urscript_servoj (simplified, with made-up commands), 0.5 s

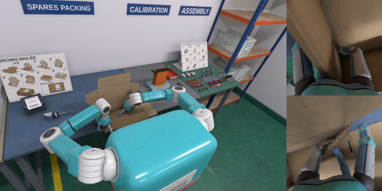R joints 72 35 -73 103 -136 79 58, 527 -79 807, 53 6 -85, -75 -43 -50, 0, tips 0 -10 124, 76 0 122, 0 1 120, -76 0 122. L joints 59 36 -55 109 -115 100 13, 419 126 794, 5 -1 -100, 47 -88 4, 15, tips 0 16 121, 76 0 121, 0 -12 120, -76 0 121. Torso joints 360. Base. Camera -255 329 1663, 64 -45 -63, -48 -87 14
right: servoj([1.2612, 0.6134, -1.2742, 1.7896, -2.3766, 1.3814, 1.0121])
right: rq_move(255)
right: set_thumb([0.000, -0.010, 0.124])
right: set_index([0.076, 0.000, 0.122])
right: set_middle([0.000, 0.001, 0.120])
right: set_ring([-0.076, 0.000, 0.122])
left: servoj([1.0355, 0.6344, -0.9674, 1.9019, -2.0023, 1.7490, 0.2352])
left: rq_move(225)
left: set_thumb([0.000, 0.016, 0.121])
left: set_index([0.076, 0.000, 0.121])
left: set_middle([0.000, -0.012, 0.120])
left: set_ring([-0.076, 0.000, 0.121])
set_torso([0.360])
set_base([0.000, 0.000, 0.0000])

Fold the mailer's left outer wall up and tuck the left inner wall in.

right: servoj([1.2448, 0.6121, -1.2873, 1.7793, -2.3949, 1.3661, 1.0173])
right: set_thumb([0.000, 0.020, 0.102])
right: set_index([0.076, 0.000, 0.121])
right: set_middle([0.000, -0.029, 0.090])
right: set_ring([-0.076, 0.000, 0.121])
left: servoj([1.2382, 0.7206, -0.9859, 1.9446, -1.7797, 1.7387, 0.2473])
left: rq_move(226)
left: set_thumb([0.000, 0.015, 0.121])
set_torso([0.359])
set_base([0.000, 0.000, -0.0002])
